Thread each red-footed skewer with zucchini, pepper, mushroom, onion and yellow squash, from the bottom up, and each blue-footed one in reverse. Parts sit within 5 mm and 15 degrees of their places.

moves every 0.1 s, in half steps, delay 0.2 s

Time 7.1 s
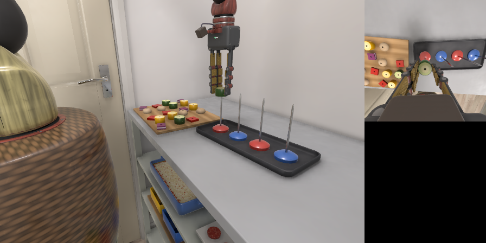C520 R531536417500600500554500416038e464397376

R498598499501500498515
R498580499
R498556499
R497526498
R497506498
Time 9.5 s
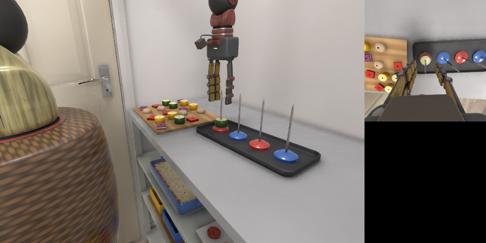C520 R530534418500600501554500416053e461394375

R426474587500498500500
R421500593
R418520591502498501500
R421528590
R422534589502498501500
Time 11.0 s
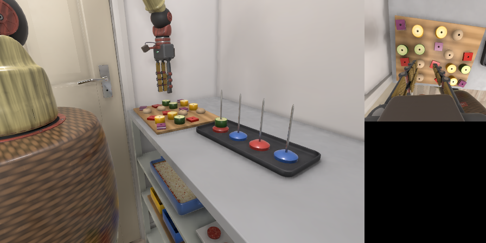C520 R478544482501600499557499418046e443406411

R462544544
R482528519
R495510503
R500496497503500500500
hold
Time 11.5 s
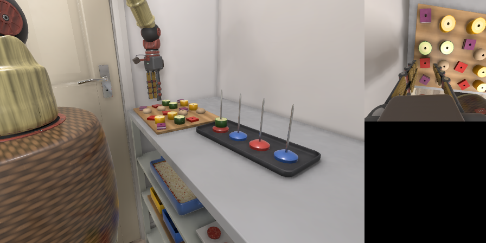C520 R467554495500600499558500418046e441414420

hold
R500514497
R501530498500500500486
R501540496
R501536498
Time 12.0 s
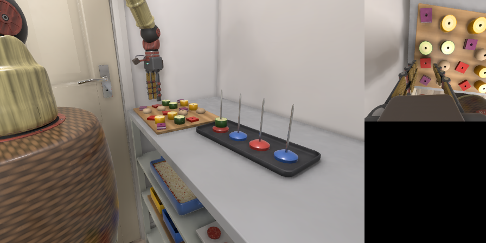C520 R467556494500600500558500418046e441416422

R500520497
R500504497
hold
hold
hold
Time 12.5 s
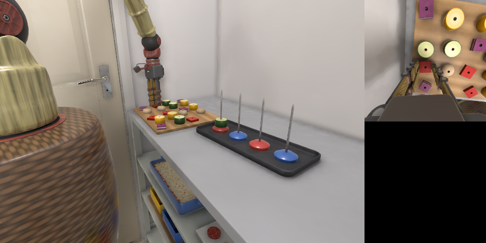C520 R467563495500600500558500418035e442418424

hold
R500496497500500500497
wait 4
R502496497
hold
hold
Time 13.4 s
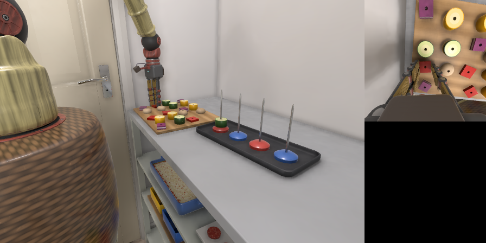C520 R467563494500600500558500418034e442419424

hold
R501468496
R505438491
R524414470
R543416442
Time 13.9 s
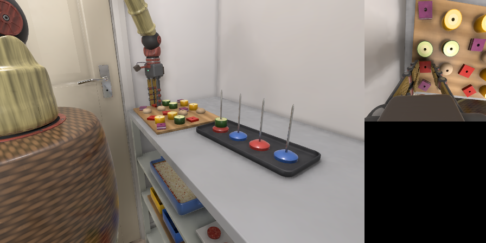C520 R468560494500600500558500418034e442418423

R562426422
R571442413500502500500
R575456409
R575460409497502500500
R575462409497502500500
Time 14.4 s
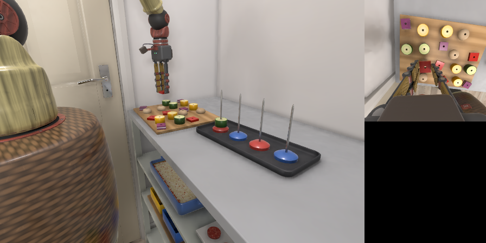C520 R482541476500600501557501418034e445402404

R576460407
R577462406498502499500
R577462406
R577462406498502499500
R577462406
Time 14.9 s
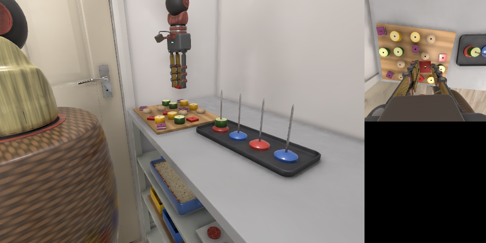C520 R501532453499600501556501417034e450396389

R577466406498502499500
R577472406
R578484404498502499500
R577496406
R567506418
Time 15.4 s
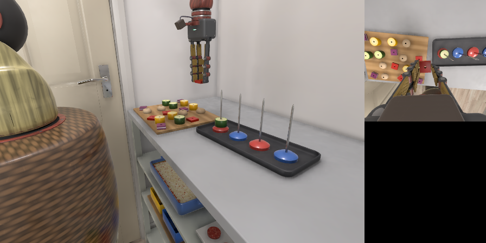C520 R520525430500600501554501416034e454392377

R550510437
R527508465
R508502486
hold
R496496499497500498500
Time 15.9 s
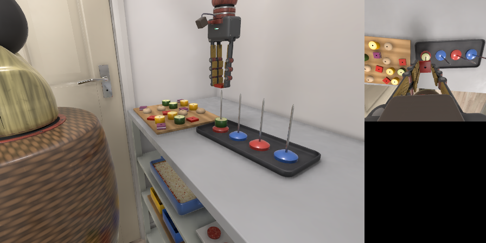C520 R531527417499600501554501416034e460393373

hold
hold
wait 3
R497498500
hold
hold
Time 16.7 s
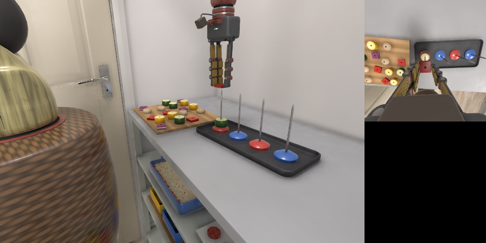C520 R531527417500600500554500416034e459393374

hold
R498506499
R500516497502502501500
R500524497
R501526498
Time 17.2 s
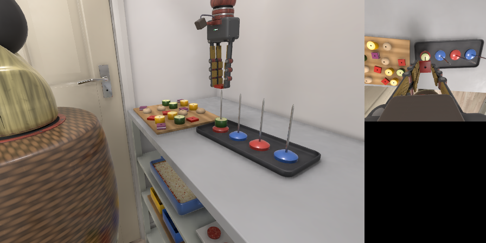C520 R531529417500600500554500416034e460394374

R498542499
R497562500
R497582500
R498590499501500498512
R497578498
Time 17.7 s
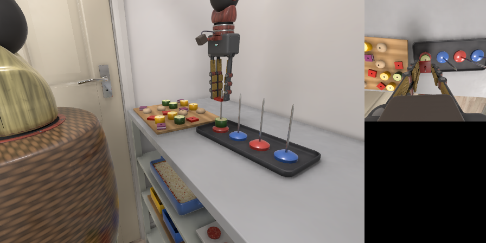C520 R531542417499600500553500415034e467400378

R497554498
R498524499
hold
hold
R498498499
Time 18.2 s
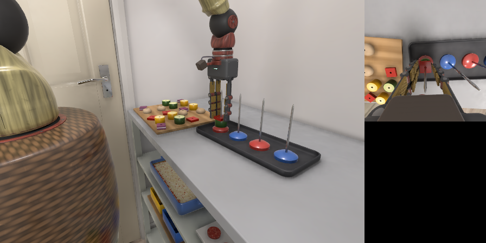C520 R531555417500600501553500415045e472406381

hold
hold
hold
R498468499
R498438499
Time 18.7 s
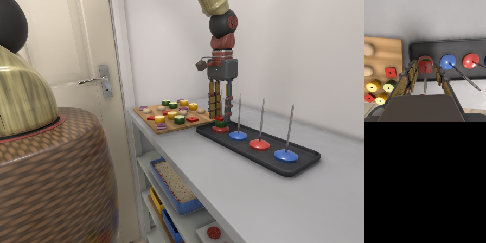C520 R531555417500600501553500415046e472406381

R498404499
R494390498
R492382507
R482390519499500502505
R460420545
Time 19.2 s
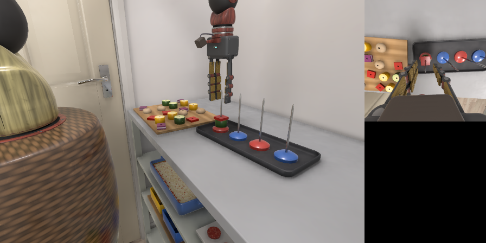C520 R530533418501600501553501415046e462395375

R438456568
R423496582
R420518585
R420534582
R422538579
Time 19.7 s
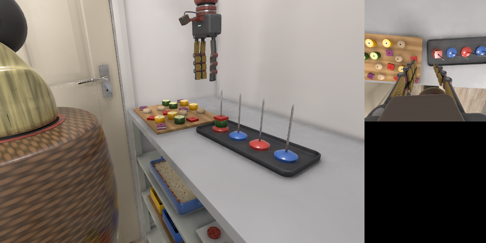C520 R516524434500600500553499415051e452392379

R424542577
R425542579
R424544580
R425544581
R425546579
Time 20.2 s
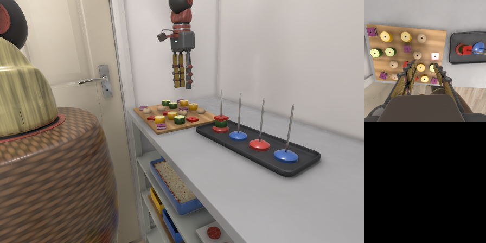C520 R497535454501600499553499415051e449397391

R426546577
R428548575
R431552571
R445552556
R463546537
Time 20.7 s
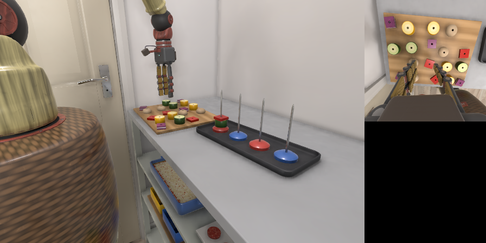C520 R479548474501600499553499415051e445405407

R482528516
hold
hold
hold
hold
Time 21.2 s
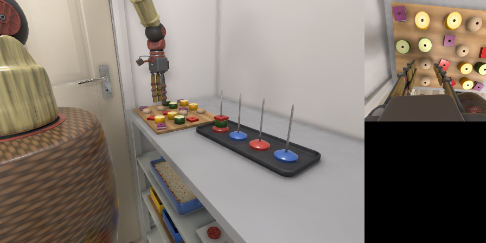C520 R474554480500600500553500415051e444409412

R500514497
R500530497500500500491
R499540494
R501532498
R500520497
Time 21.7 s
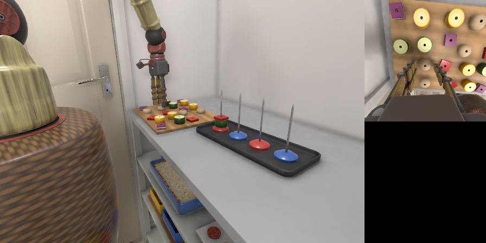C520 R474560480500600500553500415051e445412415

hold
hold
hold
hold
hold
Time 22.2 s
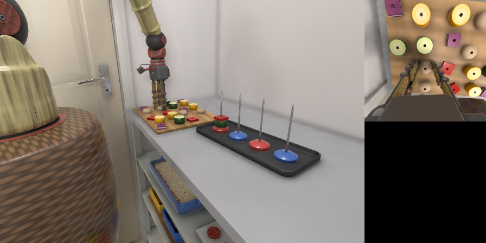C520 R474563480500600500553500415042e446414416

hold
hold
Re507498511
R501496496
R501496496
R501496496
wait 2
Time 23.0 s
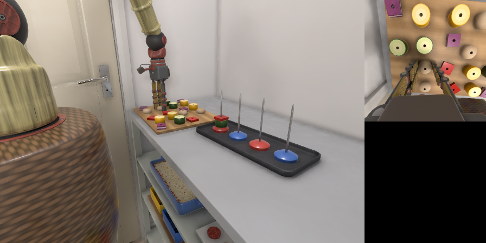C520 R475562479500600500553500415042e446413416

hold
R500496497500500500497
hold
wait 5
R501468496
R505440491
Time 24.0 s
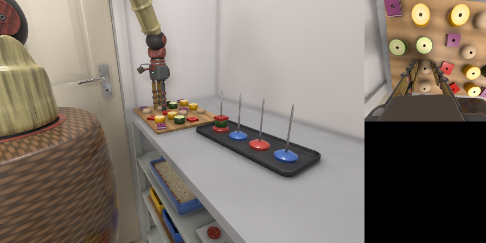C520 R474562479500600500553500415039e446413416

R523414475
R543414449
R561420433
R569434422
R576446417
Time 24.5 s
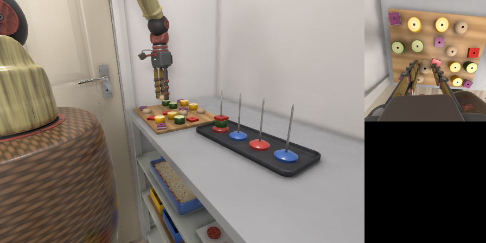C520 R482545471500600500553500416039e446402404

R577452416
R575454414
R577454413
R578454414
R578456411
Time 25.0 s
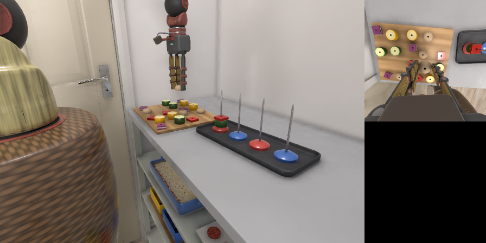C520 R500533451500600501553501415039e450395388

R578460411
R581466411
R581480411
R579494412
R568506424
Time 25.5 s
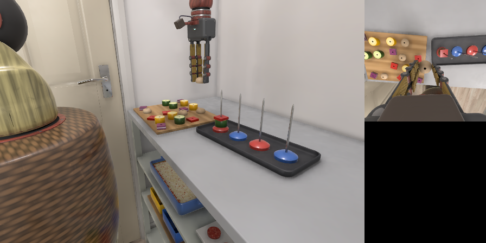C520 R520524429500600501553501415039e454392377

R552510441
R529508467
hold
hold
hold
